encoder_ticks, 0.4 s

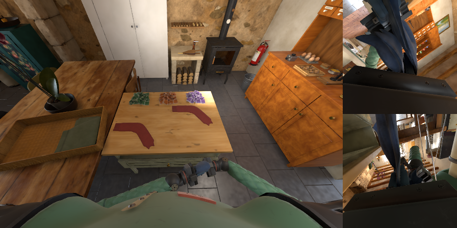R joints -11 48 -38 104 133 -62 62, 347 -156 784, -15 99 -1, -99 -15 0, 4. L joints -1 27 -68 116 50 0 96, 330 -203 870, 35 -94 0, 68 25 69, 13. Torso joints 854. Base. Head 0 50. Camera 132 -3 1609, 64 0 -77, 0 -100 0
1920,2590,1621,3234,3566,1345,2755,4,2040,2359,1280,3366,2619,2050,3138,13,854,0,0,2048,2047,2616

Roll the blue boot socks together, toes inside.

1921,2585,1619,3224,3565,1340,2749,1,2039,2359,1280,3366,2619,2050,3138,13,854,0,0,2048,2047,2616
